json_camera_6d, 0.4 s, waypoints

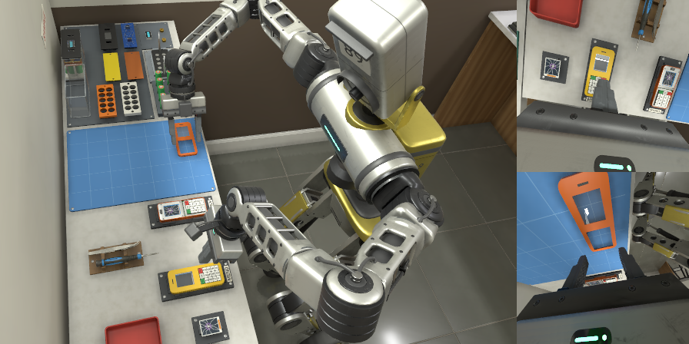R -197 -92 1264, 0 89 45, 96 -13 26, 56. L -116 184 1000, -45 61 65, -25 -79 56, 0. Base. Camera 1006, 12 -61 -78
{"right": {"position": [-0.197, -0.092, 1.264], "rotation": [-0.287, -0.432, 0.855, 0.958, -0.131, 0.255], "gripper": 0.056}, "left": {"position": [-0.116, 0.184, 1.000], "rotation": [-0.856, -0.088, -0.509, -0.254, -0.786, 0.563], "gripper": 0.000}, "base": [0.000, 0.000, 0.000]}

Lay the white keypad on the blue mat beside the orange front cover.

{"right": {"position": [-0.163, 0.031, 1.162], "rotation": [-0.269, -0.720, 0.639, 0.958, -0.130, 0.256], "gripper": 0.056}, "left": {"position": [-0.116, 0.185, 1.000], "rotation": [-0.856, -0.087, -0.509, -0.254, -0.787, 0.563], "gripper": 0.000}, "base": [0.000, 0.000, 0.000]}
